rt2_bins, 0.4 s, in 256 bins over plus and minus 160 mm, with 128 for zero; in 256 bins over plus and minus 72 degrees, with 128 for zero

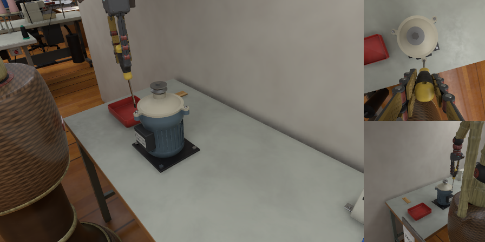R 420 -103 385, 0 0 -100, -2 -100 0, 31. Base. Camera 278 -806 623, 33 76 -55, 90 -43 -5

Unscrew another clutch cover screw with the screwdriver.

0 130 132 129 128 128 40 255 128 128 128
